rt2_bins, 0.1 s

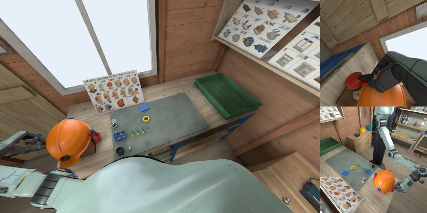R 641 366 182, -9 -49 -87, 97 -25 4, 2, tips 20 41 148, 21 72 150, 8 53 81, -13 50 71. Base. Head -36 52. Camera 91 -44 780, 50 -36 -78, -59 -81 0

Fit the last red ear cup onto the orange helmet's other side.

0 128 128 127 128 128 128 255 128 126 128 127 129 128 128 128 128 128 128 128 128 128 128 128 128
